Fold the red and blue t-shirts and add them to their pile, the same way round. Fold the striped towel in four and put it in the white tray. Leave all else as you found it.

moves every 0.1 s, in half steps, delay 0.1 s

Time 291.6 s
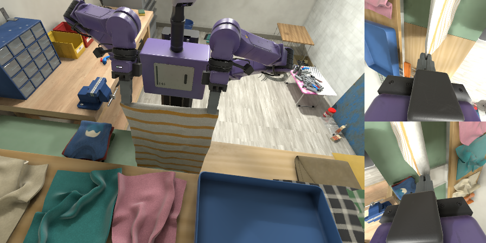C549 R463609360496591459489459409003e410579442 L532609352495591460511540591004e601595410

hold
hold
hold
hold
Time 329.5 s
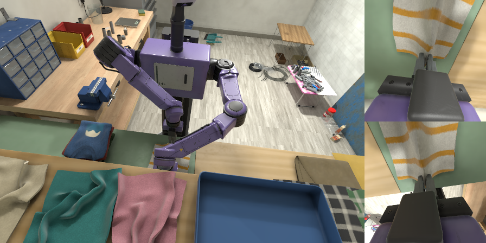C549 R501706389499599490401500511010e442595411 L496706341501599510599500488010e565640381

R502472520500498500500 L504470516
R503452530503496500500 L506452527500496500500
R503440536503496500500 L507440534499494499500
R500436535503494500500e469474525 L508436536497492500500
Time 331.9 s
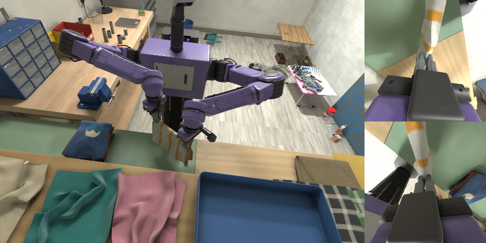C549 R482668393504600497434501425009e403597423 L518669360496600504566500575009e596611395

R483482472499464501500e486522494 L515480516500464500500
R483482469499464501500 L515482516500464500500
R483482467499464501500 L513482518500464500500e515488516
R483484467500464500500 L511482517500464500500
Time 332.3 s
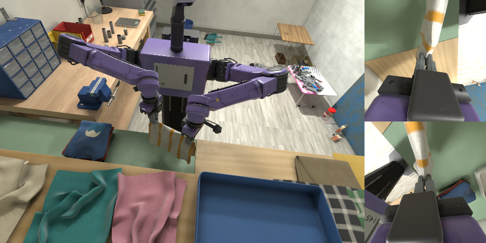C549 R479666388505600497449500414009e401600423 L520666363495600503551500586009e598608397

R485484465500464500500 L511484517501464499500
R486486464500464500500 L512484519501464499500
R488486463500464500500 L510486520500464500500
R489488464500466500500 L508486520500466500500
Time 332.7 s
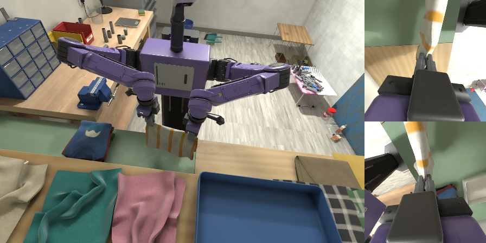C549 R477663382505600499468500405009e400603421 L522663366495600502532500595009e600606400

R490488466500470500500 L506488519500468500500
R493492471499476501500e502516487 L504490513500474500500
R494494478499482501500 L502494511500480500500
R496496487500488500500
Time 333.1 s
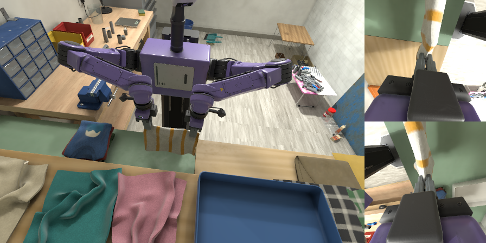C549 R475661376505600500486500401009e400606419 L523661369495600501514500599009e602602404

R497498494500494500500 L501498504501494499500
hold
hold
hold
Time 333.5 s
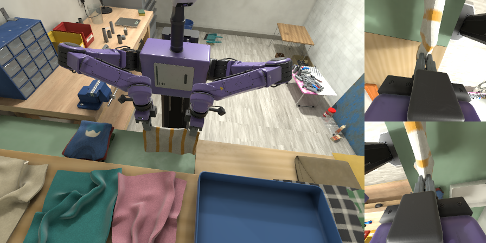C549 R475661375505600500488500401009e400606419 L523661369495600501512499599009e602602404

hold
hold
R500482500500498500500 L500484500
R500466500 L500466500499498501500
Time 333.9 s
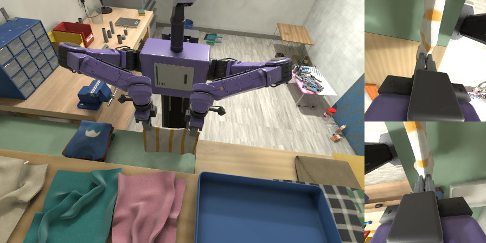C549 R475661375505600500488500401009e400606419 L523660369495600501512499599009e602602404

R501454501 L500454500e500488508
R501452501 L500452500e498488507
R501450501 L500452500e495486507
R500454500 L500454500
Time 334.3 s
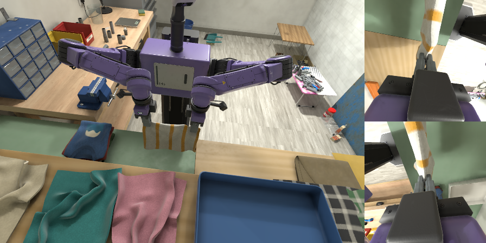C549 R475654375505600499488500401009e401603420 L523653369495600501511500599009e602600405

R500466500 L499468501
L499482501
L500494500
hold
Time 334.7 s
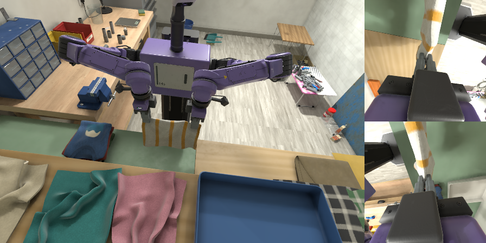C549 R475648375505600500488500401009e402600421 L523648369495600501511500599009e601598407

hold
hold
hold
hold
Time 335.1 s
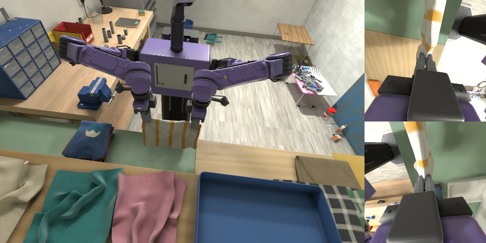C549 R475648375505600500488500401009e402600421 L523648369495600501511500599009e601598407

hold
B500500497
B500500489
B500500477
R496500501 B500500466
